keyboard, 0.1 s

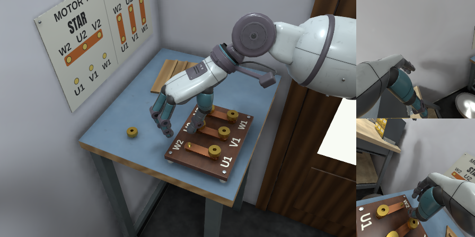R -17 504 468, -20 98 -5, -95 -21 -24, 33, tips 27 30 154, 34 84 154, 8 83 154. L -298 241 90, 0 100 0, 90 0 -43, 119, tips 21 13 152, 30 -130 154, 6 -130 154. Base. Camera 570, -3 71 70, 100 4 0

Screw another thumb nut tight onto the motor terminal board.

R> d5 w7 x2
